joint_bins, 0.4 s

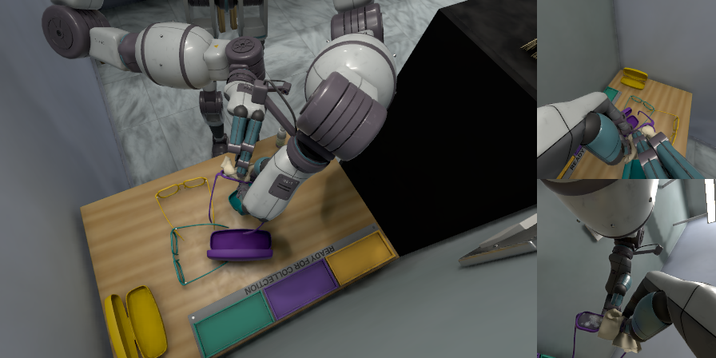R joints 35 23 -64 111 -60 -79 74, 653 0 262, 83 -23 -51, 52 -1 85, 0, tips 21 47 153, 25 67 155, 9 56 79. L joints 49 13 -27 87 47 -101 19, 680 20 235, -50 -16 -85, -82 41 40, 0, tips 21 -47 152, 35 -64 155, 9 -65 154. Torso joints 562. Base. Camera 908 -6 743, -42 10 -90, 11 99 6

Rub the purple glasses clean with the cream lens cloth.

127 127 129 127 127 129 128 0 129 129 127 128 128 128 128 128 128 128 128 128 128 128 128 128 0 128 128 128 128 128 128 128 128 128 128 128 128 128
